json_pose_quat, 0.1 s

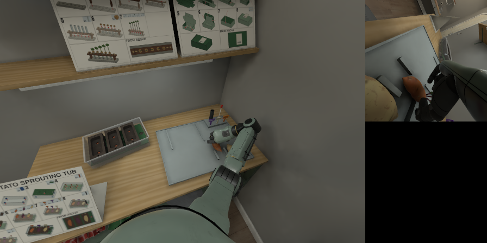R 587 -384 54, 50 -3 -87, 5 100 -1, 30, tips 22 23 130, 22 90 131, 8 52 90, -13 48 80. Base. Camera 108 -22 798, 68 -19 -71, -27 -96 0
{"arm": {"position": [0.587, -0.384, 0.054], "rotation": [0.259, 0.023, 0.966, -0.010], "gripper": 0.030, "thumb": [0.022, 0.023, 0.130], "index": [0.022, 0.090, 0.131], "middle": [0.008, 0.052, 0.090], "ring": [-0.013, 0.048, 0.080]}, "base": [0.000, 0.000, 0.000]}

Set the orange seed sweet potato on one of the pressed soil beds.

{"arm": {"position": [0.586, -0.384, 0.050], "thumb": [0.022, 0.022, 0.130], "index": [0.022, 0.091, 0.131]}}
